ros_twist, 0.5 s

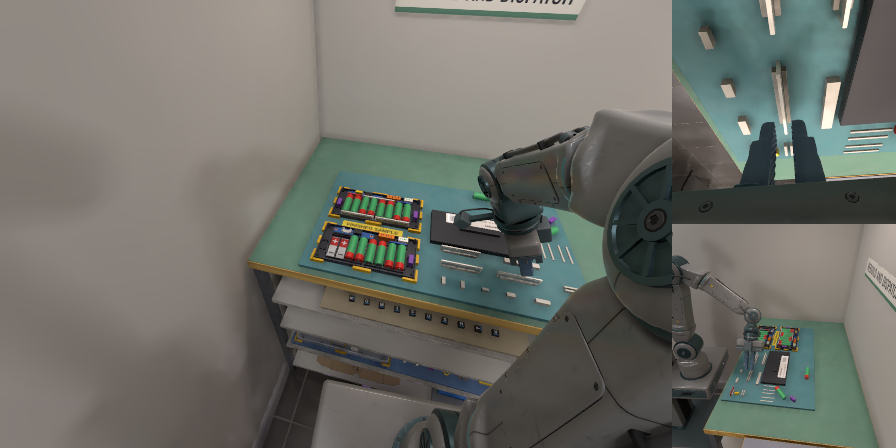R 395 -146 59, -5 -49 -87, 100 -8 -1, 13. Base. Camera 3 164 516, 69 13 -72, 18 -98 0

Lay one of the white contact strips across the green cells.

twist: {linear: {x: -0.001, y: -0.007, z: -0.021}, angular: {x: -0.01, y: 0.00, z: 0.00}}
gripper: {position: 0.013}
cmd_vel: {linear: {x: 0.000, y: 0.000}, angular: {z: 0.000}}
